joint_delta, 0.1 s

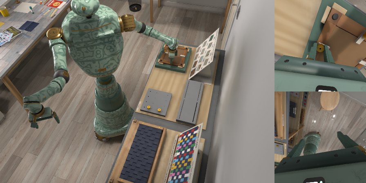R joints 75 -4 38 55 68 160 78, 576 -360 402, 0 1 -100, 0 -100 -1, 110. L joints -45 21 54 94 77 -94 -131, 5 595 82, 0 0 -100, -93 37 0, 22. Torso joints 490. Base. Camera 1355 40 1510, -61 10 -79, 24 97 -6

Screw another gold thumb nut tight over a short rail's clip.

R500499501501498500498500 L500499500500499500504511 B500500500
